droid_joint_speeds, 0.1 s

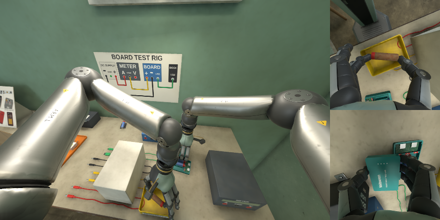R joints 103 8 -116 85 -67 25 -7, 513 -17 30, -16 3 -99, -98 12 17, 64, tips 0 -44 145, 23 38 146, 0 38 146, -23 38 146. L joints 107 17 -107 129 -71 26 88, 275 73 74, -32 13 -94, 39 92 0, 60, tips 0 39 145, 23 -78 145, 0 -39 146, -23 -78 145. Torso joints 672. Base. Camera 139 16 594, 79 15 -59, 18 -98 0

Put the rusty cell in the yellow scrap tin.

[0.00, 0.00, 0.00, -0.01, 0.00, 0.00, -0.01, 0.61, 0.000, 0.000, 0.000, 0.000, 0.000, 0.000, 0.000, 0.000, 0.000, 0.000, 0.000, 0.000, -0.22, -0.06, -0.20, -0.13, 0.04, -0.29, -0.12, 0.64, 0.000, 0.000, 0.000, 0.000, 0.000, 0.000, 0.000, 0.000, 0.000, 0.000, 0.000, 0.000, -0.001, 0.000, 0.000, 0.00]
